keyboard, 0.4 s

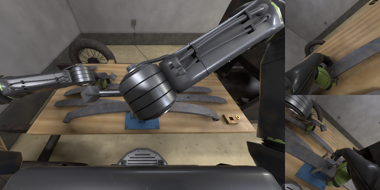R -4 300 198, 3 100 3, -1 -3 100, 65, tips 15 7 124, 24 87 125, 6 87 125, -10 40 66, -22 39 59. L -211 424 386, 0 100 6, 7 6 -100, 33, tips 15 -22 124, 24 -72 125, 6 -68 126, -10 -41 66, -21 -39 60. Base. Head 0 52. Camera 466, 0 79 61, 100 0 0

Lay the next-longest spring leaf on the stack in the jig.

R> d32 r56 w15 k2 q1 j1 L> x18 thumb 1 -11 -2 index -1 7 -1 middle 0 4 -2 ring 0 0 -2 little 0 0 -3
